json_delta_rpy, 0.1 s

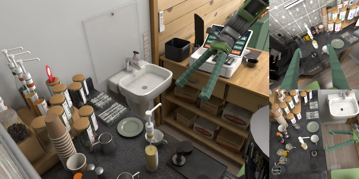R 509 327 313, 12 77 -63, 93 -31 -19, 127. Camera 173 934 844, 59 -53 -61, -72 -69 -9

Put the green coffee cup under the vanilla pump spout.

{"arm": {"position": {"x": 7.2, "y": 4.2, "z": -21.3}, "rotation": {"roll": -1.9, "pitch": -1.2, "yaw": -3.1}}}
